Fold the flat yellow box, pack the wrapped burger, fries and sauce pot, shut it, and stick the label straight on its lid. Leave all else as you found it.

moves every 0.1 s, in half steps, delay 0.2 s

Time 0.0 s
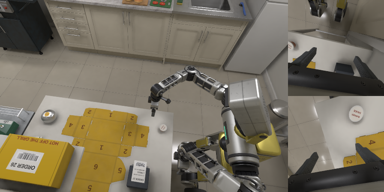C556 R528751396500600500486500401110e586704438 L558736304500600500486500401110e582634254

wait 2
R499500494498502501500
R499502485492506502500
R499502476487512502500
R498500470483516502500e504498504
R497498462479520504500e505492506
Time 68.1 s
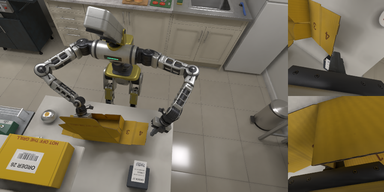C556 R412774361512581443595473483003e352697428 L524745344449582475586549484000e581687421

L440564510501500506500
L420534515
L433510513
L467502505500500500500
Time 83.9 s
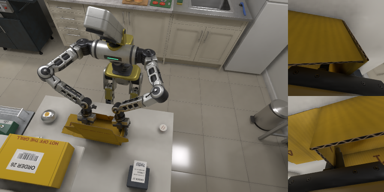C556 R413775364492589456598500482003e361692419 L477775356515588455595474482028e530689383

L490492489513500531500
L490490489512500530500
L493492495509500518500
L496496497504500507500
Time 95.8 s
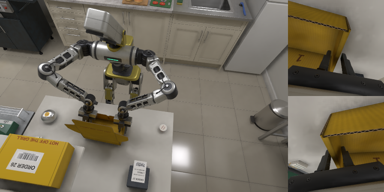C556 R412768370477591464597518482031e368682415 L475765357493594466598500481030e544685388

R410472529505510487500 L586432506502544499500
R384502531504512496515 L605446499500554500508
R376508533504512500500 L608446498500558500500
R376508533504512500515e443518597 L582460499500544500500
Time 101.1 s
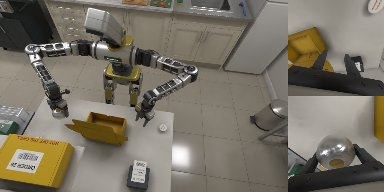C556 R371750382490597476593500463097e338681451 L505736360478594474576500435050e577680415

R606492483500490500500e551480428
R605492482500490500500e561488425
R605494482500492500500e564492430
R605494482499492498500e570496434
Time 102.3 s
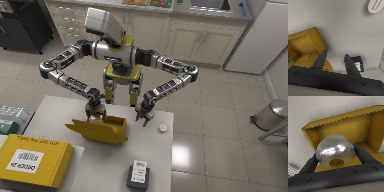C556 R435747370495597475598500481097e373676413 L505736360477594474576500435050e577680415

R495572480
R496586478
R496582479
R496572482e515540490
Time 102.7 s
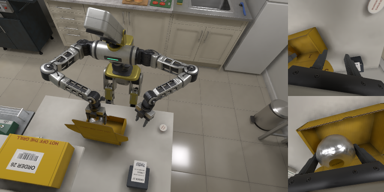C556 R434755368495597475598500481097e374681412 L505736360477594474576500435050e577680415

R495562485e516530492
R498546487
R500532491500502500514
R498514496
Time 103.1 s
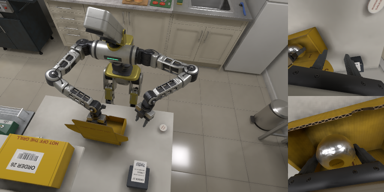C556 R433771363495597474598500481097e377690409 L505736360477594474576500435050e577679415

R500504500500500500500
hold
hold
hold
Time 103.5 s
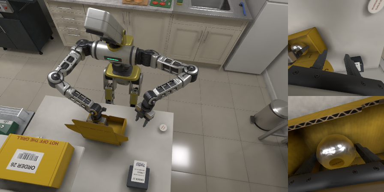C556 R433776362495597475598500481110e378693409 L505736360477594474576500435050e577680415

R503450514
R503398528
R491382531500504500500e470430517
R475398530500510500500e465434524
R434434524500524500500e446456536
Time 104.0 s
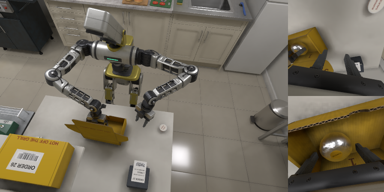C556 R433765365495597474598500481110e375687410 L505736360477594474576500435050e577680415

R393470518502540499500e431482545
R374488516502546499500e425492555
R373490514501544502500e429496560
R375490513501544502500e438498560
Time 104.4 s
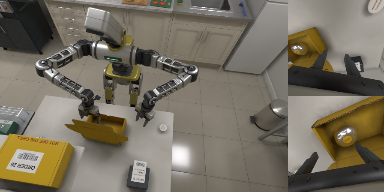C556 R419750371491597475593499463110e363677418 L505736360477594474576500435050e577680415

R377492512500546500500e443500562
R377494508500546500500e452504557
R374498502501544502495e460506554
R375504495501544502500
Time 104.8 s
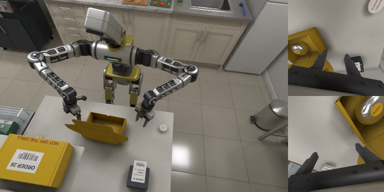C556 R391747374483597480575499434110e349677432 L505736360477594474576500435050e577680415

R377508490500546500497
R377512487500546500500
R378514483501544502496e495510507
R379518482501544502500e502508495
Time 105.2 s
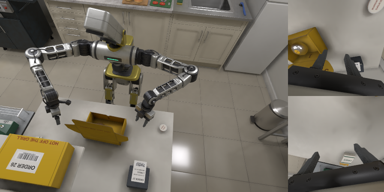C556 R363748374478597488547500412102e342680443 L505736360477594474576500435050e577680415

R382516478498544501496e505512488
R382516478498544501500e513518471
R389516479501540502500e522522462
R434510488500524500500e515514472
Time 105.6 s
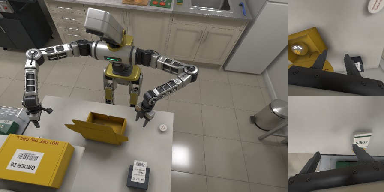C556 R336752370475597496514500401094e342682442 L505736360477594474576500435050e577680415

R481502494498508501500
R501498497
hold
B501500501
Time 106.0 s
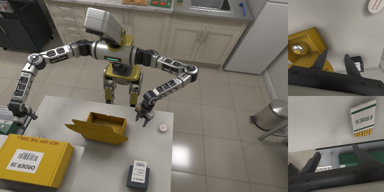C556 R320754368475597502494500400094e344685437 L505736360477594474576500435050e577680415

B509500511
B522500526
R504502494 B531501537
B529501535
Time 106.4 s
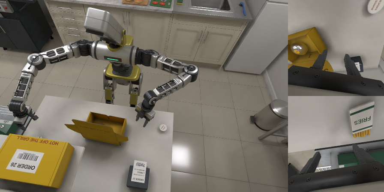C556 R322753365474597501496499400094e344685435 L506736360478594474577500436050e577680415

L503500501 B517501520
R496498506 L500496504
L497496504
hold
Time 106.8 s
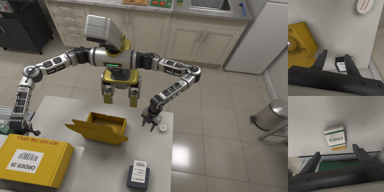C556 R332754340474597499505500400094e348685412 L516737352480594472582501443050e581680415

hold
hold
hold
R492538497500502500500
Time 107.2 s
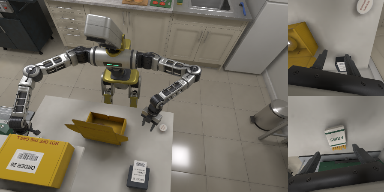C556 R331754342474597499505500400094e348685413 L515736353480594472582500443050e581680415

R485576492500504500497
R482584491
R484572495500502500497
R486558498
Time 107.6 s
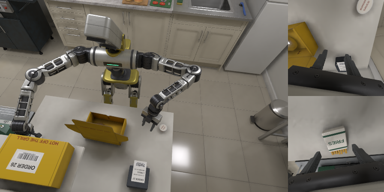C556 R329765341474597499503500400091e349690411 L515736353480594472582500443050e581680415

R490548498
R493528499
hold
hold
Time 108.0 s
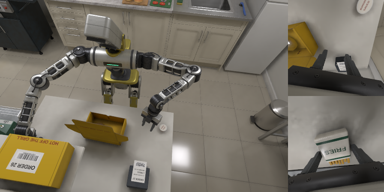C556 R326776340474597500502500400088e353698407 L515736353480594472582500443050e581680415

R500498500500500500497
hold
R500500500500500500497
hold
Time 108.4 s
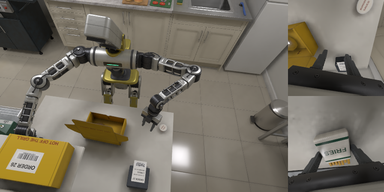C556 R326777340474597500502500400085e354699407 L515736353480594472582500443050e581680415

R500500500500500500497
hold
R500500500500500500497
hold
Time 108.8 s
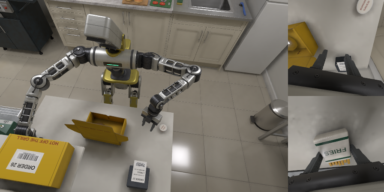C556 R326777340474597499503500400079e354699407 L515736353480594472582500443050e581680415

R500500500500500500497
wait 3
R510476506500496500500
R523454515500492500500e468458525
R546454531500486500500e459448543
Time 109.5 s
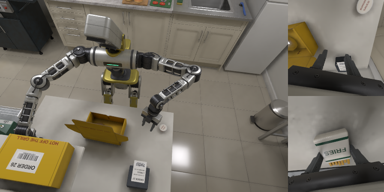C556 R326777340474597499503500400075e354699407 L515736353480594472582500443050e581680415

R569466544500478500500
R581472551500474500500
R586474556500472500500
R588472555500472500500
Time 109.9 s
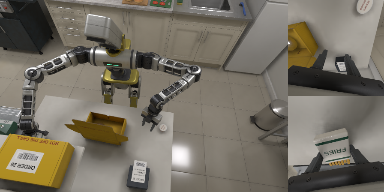C556 R336768346474597496514500401075e345689416 L515736353480594472582500443050e581680415

R588472555502472499500
R588472557502472499500e490482521
R588472557502472499500
R588472555500472500500
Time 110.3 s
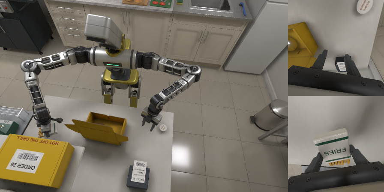C556 R355762358475596491535500406075e339686425 L515736353480594472582500443050e581680415

R589472554500472500500
R592472550502472499500
R596474544502470499500e516482474
R601478532502470499500e531478454
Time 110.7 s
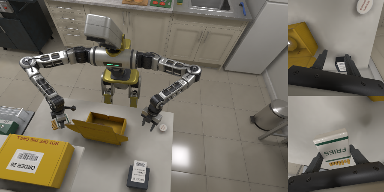C556 R375756370478596485554500416075e338683428 L515736353480594472582500443050e581679415

R605482522502470499500e545480438
R606486507500470500500e556484428
R608488498500470500500e564484426
R607490487501472497500e574488430
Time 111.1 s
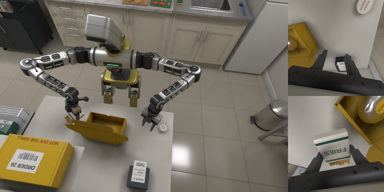C556 R397751378482597481572500430075e345679418 L515736353480594472582500443050e581680415

R606494481501472497500e582490435
R607494478500472500500
R607494478500472500500
R607494478500472500500
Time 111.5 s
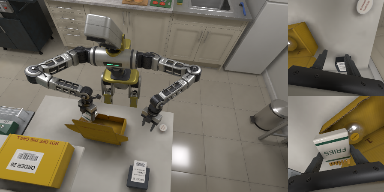C556 R421749375487597478585500448075e361676402 L515736353480594472582500443050e581680415

R606494479499472498500e585502464
R606494479499472498500e589500472
R604494480499472498500e585502478
R570496488500482500500
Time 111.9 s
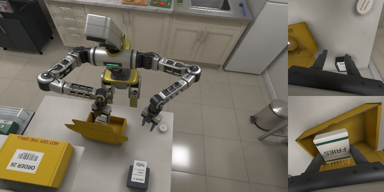C556 R445748370491597476595501468075e381676391 L515736353480594472582500443050e581680415

R524498495500494500500
hold
R497498499499500498500
R499502498
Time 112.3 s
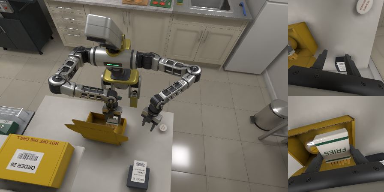C556 R460747367494597475598501481075e394676387 L515736353480594472582500443050e581680415

R498530492
R496564482
R496582478
R496584478
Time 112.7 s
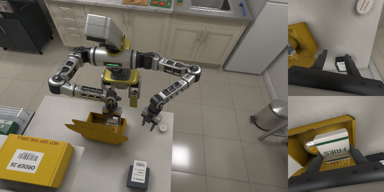C556 R460749366495597475598500481075e393678387 L515736353480594472582500443050e581680415

R496576482e512538496
R496564484
R497550486
R498538492500500500510
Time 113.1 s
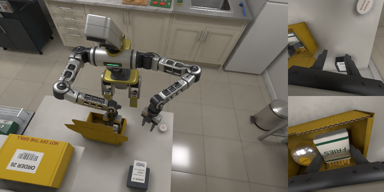C556 R459768361495597475598500481075e395688386 L515736353480594472582500443050e581680415

R500520496
hold
hold
hold
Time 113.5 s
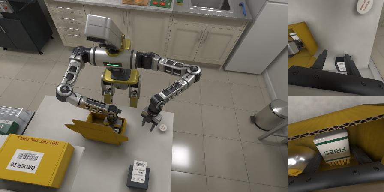C556 R459776359495597475598500481085e397694386 L515736353480594472582500443050e581680415

hold
R502452513 L540524527504476498507
R504404525e487440502 L579548555506450499515
R502386530e480430505 L592556568506442499500
R490396529500498500494e471438510 L591556566508442498507
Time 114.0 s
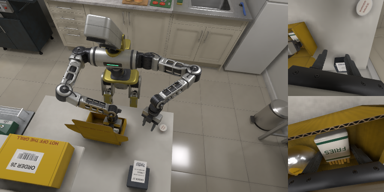C556 R459772360495597475598500481085e396691386 L519738355483594472586500449057e583681418

R451428527500490500500e436452519 L590556565510442497500
R412458526498482501494e402468531 L584552561507446496500
R394474526496478500500e384480544 L550530538505468497500
R390480526496478500494e384484558 L515510513502490499500
